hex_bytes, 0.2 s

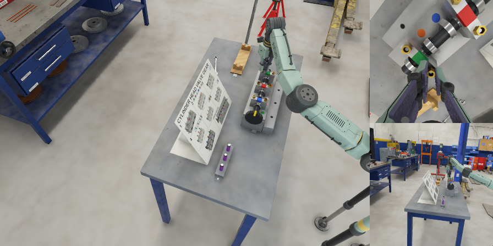R 383 926 1049, 0 100 0, -91 0 -41, 11. Base. Camera 1107, -2 80 60, 100 3 0

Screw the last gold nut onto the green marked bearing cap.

8008008007FE800843F17800800800
